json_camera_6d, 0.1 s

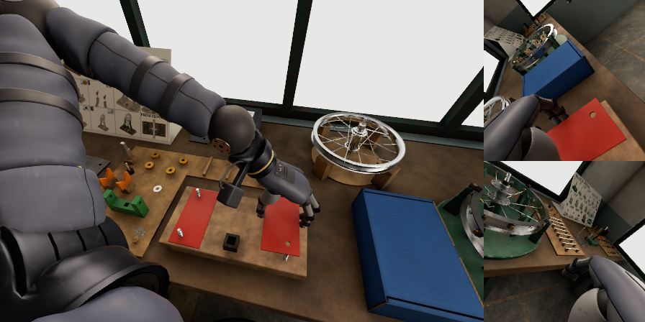R 573 382 159, 17 61 77, 83 -51 21, 85, tips 15 -3 124, 23 97 125, 6 97 125, -10 40 66, -22 39 59. L 85 113 438, 1 70 71, -98 -12 13, 68, tips 15 -3 125, 24 -86 125, 6 -86 125, -10 -42 56, -22 -42 51. Base. Head 34 45. Camera 492, 0 -70 -71
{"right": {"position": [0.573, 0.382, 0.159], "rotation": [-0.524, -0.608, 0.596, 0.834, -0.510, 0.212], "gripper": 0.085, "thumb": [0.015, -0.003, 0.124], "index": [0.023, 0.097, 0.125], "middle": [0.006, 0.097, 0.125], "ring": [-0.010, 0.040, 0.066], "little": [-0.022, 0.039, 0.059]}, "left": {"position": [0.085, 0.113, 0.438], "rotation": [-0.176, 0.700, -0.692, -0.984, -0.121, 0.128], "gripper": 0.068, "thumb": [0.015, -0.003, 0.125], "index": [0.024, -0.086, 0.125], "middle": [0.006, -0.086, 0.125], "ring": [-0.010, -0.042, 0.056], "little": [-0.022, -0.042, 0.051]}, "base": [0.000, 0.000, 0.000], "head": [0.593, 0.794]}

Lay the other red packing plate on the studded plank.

{"right": {"position": [0.573, 0.381, 0.159], "rotation": [-0.524, -0.608, 0.596, 0.834, -0.510, 0.213], "gripper": 0.085, "thumb": [0.015, -0.003, 0.124], "index": [0.023, 0.097, 0.125], "middle": [0.006, 0.097, 0.125], "ring": [-0.010, 0.040, 0.065], "little": [-0.021, 0.039, 0.059]}, "left": {"position": [0.090, 0.130, 0.447], "rotation": [-0.219, 0.689, -0.691, -0.976, -0.144, 0.165], "gripper": 0.053, "thumb": [0.015, -0.011, 0.125], "index": [0.024, -0.080, 0.125], "middle": [0.006, -0.082, 0.125], "ring": [-0.010, -0.042, 0.056], "little": [-0.021, -0.042, 0.051]}, "base": [0.000, 0.000, 0.000], "head": [0.593, 0.794]}
